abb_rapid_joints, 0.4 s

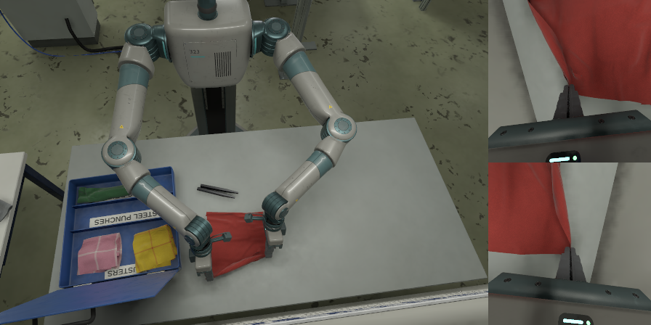R joints 82 13 -93 60 69 -64 -39, 852 -71 914, 40 5 -91, 91 1 41, 2. L joints 80 28 -92 80 63 -65 -32, 795 150 902, 41 -5 -91, -91 0 -41, 2. Torso joints 748. Base. Camera 980 -5 2045, -45 8 -89, 11 99 4
T_ROB_R: MoveAbsJ [82.0,13.3,-92.8,59.5,68.8,-63.8,-39.2], vmax, fine, tool0;
T_ROB_R: g_MoveTo 1.7;
T_ROB_L: MoveAbsJ [80.1,27.7,-92.4,80.0,63.3,-65.3,-32.0], vmax, fine, tool0;
T_ROB_L: g_MoveTo 1.6;
Set_torso [748.1];
Set_base [0.0,0.0,0.0];

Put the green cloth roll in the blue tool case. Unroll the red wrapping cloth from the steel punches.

T_ROB_R: MoveAbsJ [81.0,11.6,-92.6,55.3,68.3,-61.8,-41.4], vmax, fine, tool0;
T_ROB_R: g_MoveTo 0.0;
T_ROB_L: MoveAbsJ [79.9,27.8,-92.4,80.2,62.5,-64.8,-31.7], vmax, fine, tool0;
T_ROB_L: g_MoveTo 0.0;
Set_base [0.0,0.1,0.0];
